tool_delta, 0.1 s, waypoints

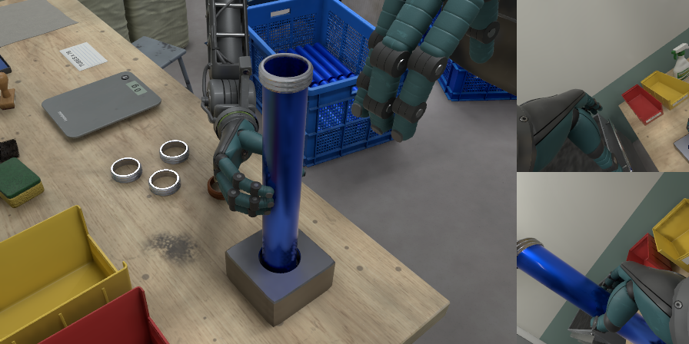R 25 462 493, 73 -1 -68, -68 -2 -73, 45, tips 14 15 124, 20 75 125, 4 75 125, -13 75 122. L 117 189 309, 0 100 0, 79 0 62, 96, tips 15 12 123, 21 -106 124, 4 -106 125, -13 -107 122. Camera 672, 0 67 74, 100 0 0

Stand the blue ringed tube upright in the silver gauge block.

R491500500500499500486t502525495i500487497m500493498r500498500 L500500500
